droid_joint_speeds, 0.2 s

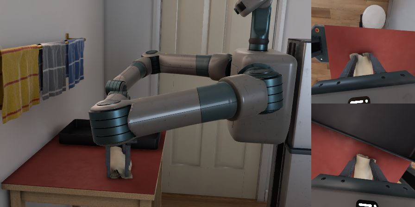R joints 90 31 -104 107 86 -77 -27, 567 -118 15, 0 0 -100, -97 -24 0, 54. L joints 81 31 -93 116 80 -86 9, 513 96 15, 0 -1 -100, 97 23 0, 52. Torso joints 626. Base. Camera 272 1220 539, 10 -97 -23, -99 -11 3

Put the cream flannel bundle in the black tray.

[0.00, 0.00, 0.00, 0.00, 0.00, 0.00, 0.00, 0.58, 0.00, 0.00, 0.00, 0.01, 0.00, 0.00, 0.01, 0.59, 0.000, 0.000, 0.000, 0.00]
